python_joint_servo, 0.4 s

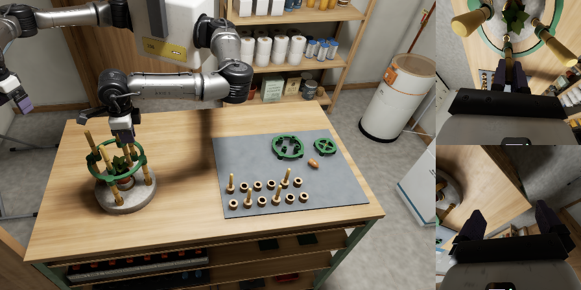R joints 100 35 -90 77 96 -97 42, 620 -234 281, 0 0 -100, 0 -100 0, 94. L joints 98 33 -87 87 96 -98 -5, 582 172 273, 0 0 -100, -86 -51 0, 14. Torso joints 357. Base. Camera 1030 642 882, -63 -26 -73, -40 92 2
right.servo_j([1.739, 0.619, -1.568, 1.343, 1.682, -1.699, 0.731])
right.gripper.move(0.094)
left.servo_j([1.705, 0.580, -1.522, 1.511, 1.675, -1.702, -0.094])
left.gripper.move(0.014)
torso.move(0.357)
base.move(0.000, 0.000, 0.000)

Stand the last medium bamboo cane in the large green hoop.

left.servo_j([1.704, 0.580, -1.523, 1.511, 1.674, -1.701, -0.094])
left.gripper.move(0.028)
